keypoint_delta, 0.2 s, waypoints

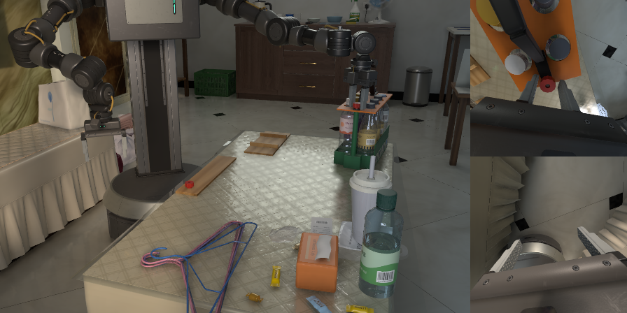R -433 484 1369, 0 100 0, -96 0 -29, 110. L 420 348 1488, 0 100 0, 52 0 -85, 39. Base. Camera 584, 0 34 94, 100 1 0

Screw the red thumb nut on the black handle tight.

R500500500 L499499499521501521482501483 B500500500
